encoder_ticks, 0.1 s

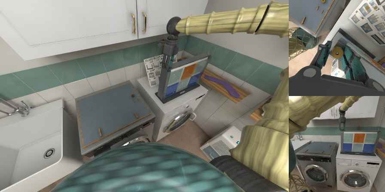R joints 132 46 51 104 -64 -78 4, 727 -262 1221, 0 0 -100, 66 -75 0, 40. Torso joints 743. Base. Head -8 48. Camera 128 -12 1590, 66 -9 -75, -14 -99 0
3551,2570,2631,3226,1321,1156,2093,40,743,0,0,2048,1956,2596

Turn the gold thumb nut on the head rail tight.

3524,2584,2671,3224,1304,1131,1801,41,742,0,0,2048,1956,2596
